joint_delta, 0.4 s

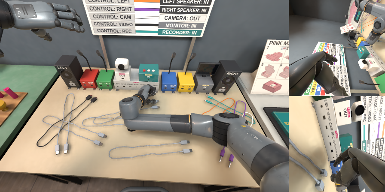R joints 50 20 -81 87 -9 -104 66, 575 -48 55, 25 -67 -70, 96 8 27, 11, tips 17 27 124, 25 65 125, 6 44 75, -13 40 67. L joints 17 72 13 124 93 -56 -49, 575 270 400, 73 -5 -68, -18 95 -26, 96, tips 17 13 122, 29 -106 123, 6 -107 125, -18 -107 121. Torso joints 630. Base. Head 0 50. Camera 127 0 600, 64 0 -77, 0 -100 0

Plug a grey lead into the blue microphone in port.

R484489487457490526523499t500500500i500500500r500500500 B500500500
